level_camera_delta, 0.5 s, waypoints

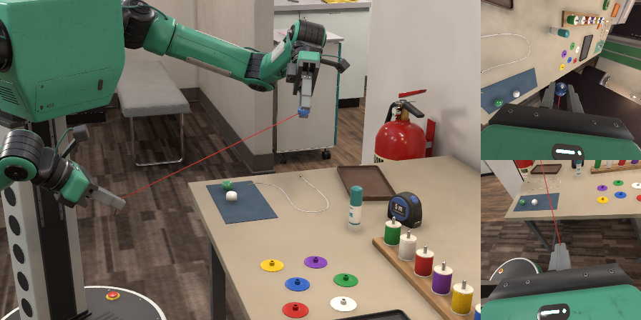R -244 506 1099, 71 61 35, 44 0 -90, 0. L 141 384 1333, -9 64 -76, 5 -76 -64, 24. Camera 1480, 0 36 93, 100 1 0

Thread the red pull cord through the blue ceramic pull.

R500500500500500500501 L500500500500500500476
